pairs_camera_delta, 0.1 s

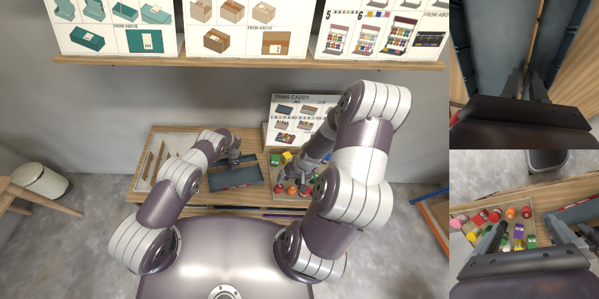R 289 137 762, 0 57 82, -100 -3 2, 94. L 47 92 1012, 3 57 82, -18 -81 56, 26. Base. Camera 1753, 0 -57 -82

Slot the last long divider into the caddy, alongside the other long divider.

R: position x=+0 y=+0 z=+0 rotation rx=+0.1 ry=+0.1 rz=+0.0 | L: position x=-1 y=-1 z=+0 rotation rx=+0.2 ry=+0.1 rz=-0.1
